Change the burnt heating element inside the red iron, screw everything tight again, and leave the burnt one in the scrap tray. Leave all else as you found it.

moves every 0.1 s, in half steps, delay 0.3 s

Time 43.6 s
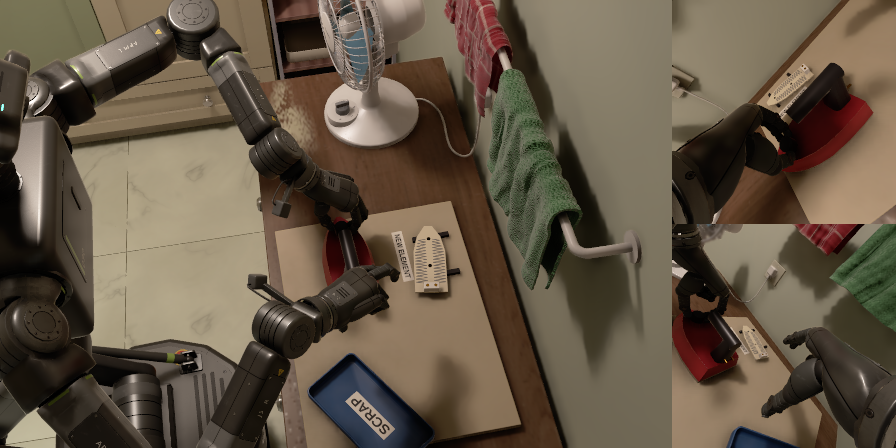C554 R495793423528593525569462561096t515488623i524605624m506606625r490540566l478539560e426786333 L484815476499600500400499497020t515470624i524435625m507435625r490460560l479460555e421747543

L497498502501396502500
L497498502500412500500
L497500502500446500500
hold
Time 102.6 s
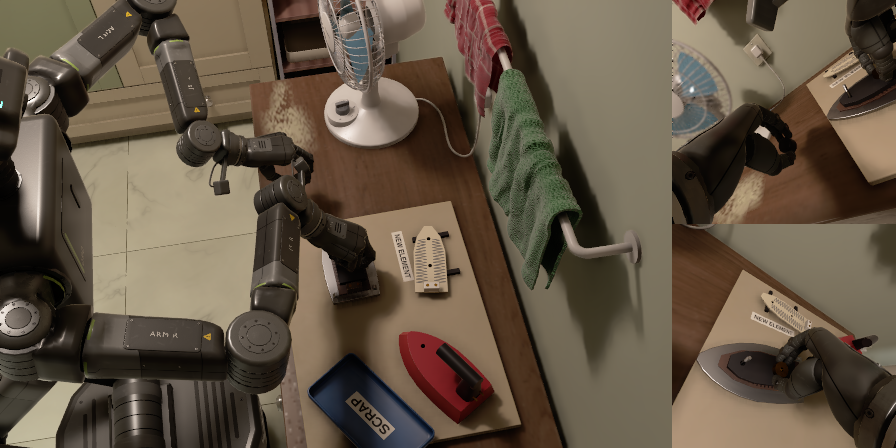C554 R487821461500600499600500499020t516529624i524564625m506565624r490540560l479539555e456764385 L462815506536593508409537482019t515470624i524437625m506435625r490457557l478459552e395750566

R500498496503402501500r500501499 Lt500494499m500503499
R500498496502412499500m500498499r500501499 Li500503499r500500501l501500501
R501498497502418499500 Lt500495499i500502500m500502500r500500502l501500502
R501498497502424499500 Lt500496499i500501500r500501503l501501503
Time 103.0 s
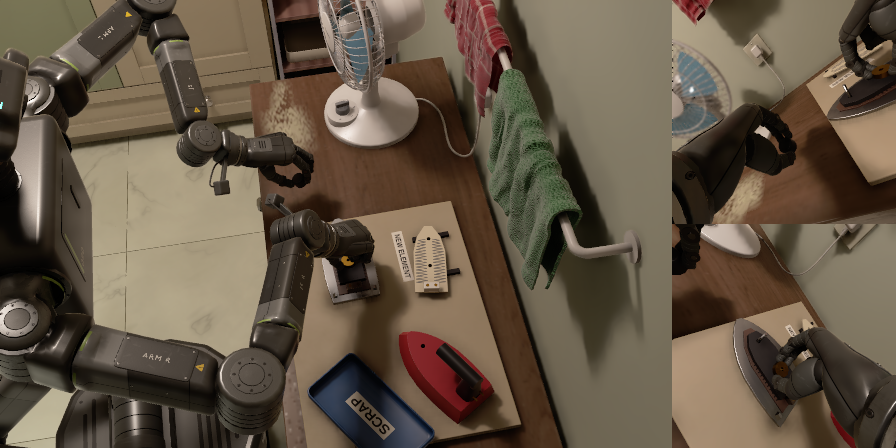C554 R487821461499600499574501567020t516530624i524564625m506565625r490541559l478541553e455761369 L462815506536593508409537482019t515471624i523437626m507436625r489457556l478459551e394750567

R501498497502426499500 Lt500497499m500502499
R502498499500422500500 Lr500501503l501501502
R502498499500416500500e499548544 Lt500498499l501501502
R499500498501414502500 Lm500501500r500501502l500501502
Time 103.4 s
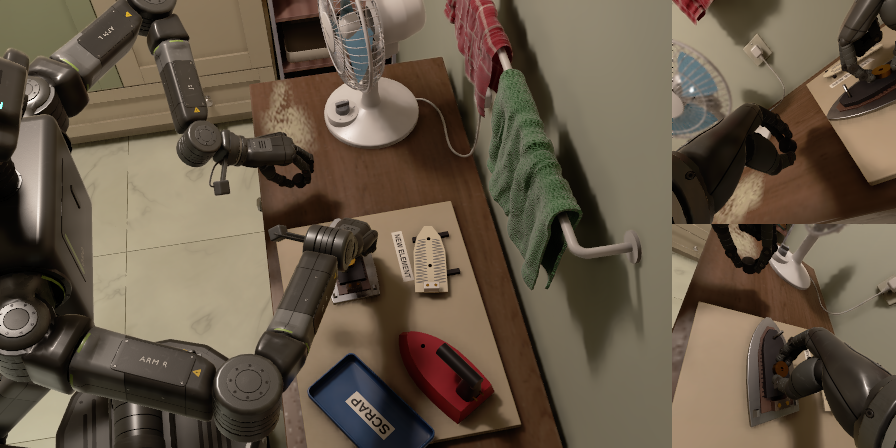C554 R487821461500600499528501596020t516530624i524564625m506565625r490542558l478541553e454759366 L462815506536593508409537482020t515471624i524436626m507435626r490458559l478459553e394750567

R499500498501418502500 Lt500496499
R497498499500428500500t498504499 Lt501492499i499503499m500503499
R497498499502456499500 Lt501490498i499504498m500505498r500499498l501499498
Lr500500497
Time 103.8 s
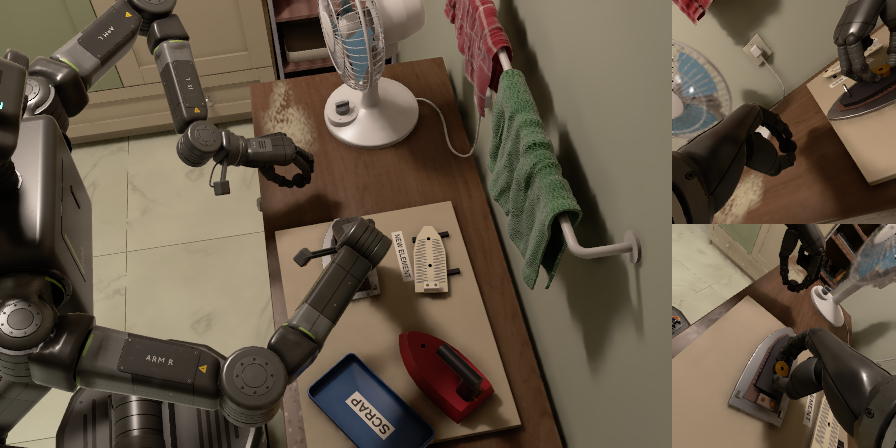C554 R487821461500600499472501596020t516530624i524564625m506565624r490542558l478541553e454766373 L462815506536593508409537482020t515471624i524437626m507435625r490459562l478461556e395750567

Lt501493498m499504499r500499497l501499498
Rt499503499 Lr500499498l500499498
Rt499502500i499499500m500499500r500500501 Lt501491498m500505498r500499498
Rt500501500i500499500 Li499505499r500499498l500499498
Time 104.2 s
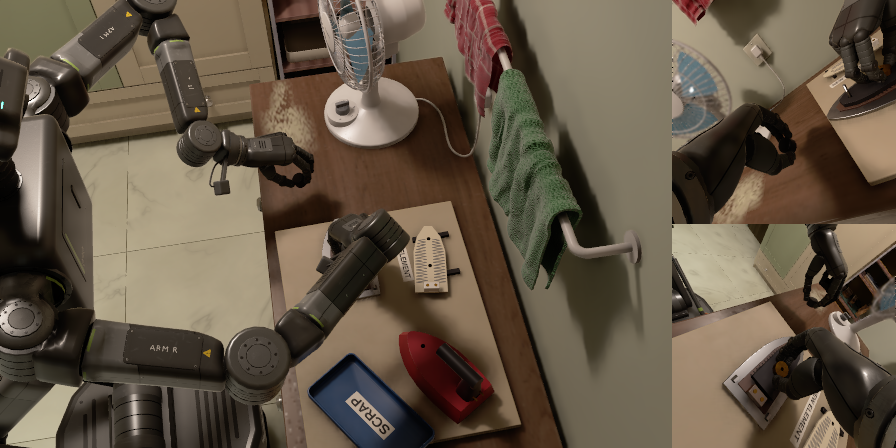C554 R487821461501600500448500586020t515530624i524564625m506565624r490542558l478541553e455767381 L462815506536593508409537482019t515470624i524437625m507435625r490459560l479460554e395750567

Rt500501500i501500500m500501500r500500499 Lt501490497r500499498
R500496500500516500500t500499500i500501500r500500499
R500496500500544500500i500502500m500502500 Lt500491498i500504499
R499496498500568500500t500498500i500503500m500503500 Lt500492498
